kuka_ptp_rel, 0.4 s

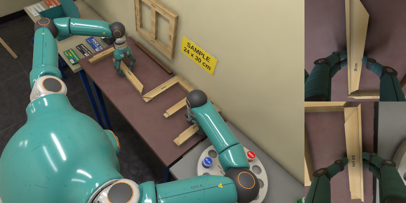R joints 100 56 -68 108 -101 89 -17, 516 -120 23, 19 -3 -98, 1 -100 3, 29, tips 0 -24 145, 12 22 146, -12 22 146. L joints 84 94 -63 106 -76 77 28, 468 355 21, 0 -15 -99, 100 -8 1, 29, tips 0 23 144, 12 -23 146, -12 -23 146. Torso joints 409. Base. Camera 65 -372 863, 37 46 -81, 79 -62 0

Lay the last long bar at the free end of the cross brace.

R: PTP_REL {A1 0.30, A2 -1.25, A3 -0.12, A4 -4.04, A5 -0.10, A6 -0.41, A7 -2.77}
R: GRIP(14.6)
L: PTP_REL {A1 0.02, A2 -0.23, A3 -0.04, A4 -0.30, A5 -0.04, A6 0.09, A7 -0.09}
L: GRIP(14.4)
